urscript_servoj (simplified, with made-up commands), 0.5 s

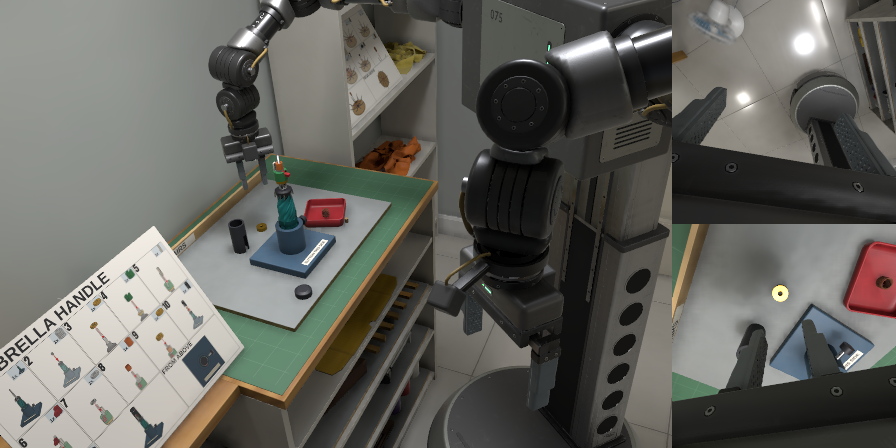R joints 96 53 -126 87 -60 5 -141, 511 -475 155, -1 0 -100, -100 8 1, 36. L joints -36 130 29 112 -65 24 140, 453 441 382, 0 0 -100, 0 -100 0, 110. Torso joints 841. Base. Camera 757 845 902, -26 -79 -56, -92 37 -10
right: servoj([1.6791, 0.9185, -2.1943, 1.5142, -1.0441, 0.0955, -2.4653])
right: rq_move(171)
left: servoj([-0.6232, 2.2753, 0.5110, 1.9614, -1.1274, 0.4200, 2.4488])
left: rq_move(0)
set_torso([0.841])
set_base([0.000, 0.000, 0.0000])

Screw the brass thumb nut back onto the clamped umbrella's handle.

right: servoj([1.4273, 0.8326, -2.1986, 1.2859, -0.8372, 0.0905, -2.5434])
left: servoj([-0.6224, 2.2746, 0.5107, 1.9628, -1.1278, 0.4195, 2.4493])
set_base([0.000, 0.000, -0.0002])
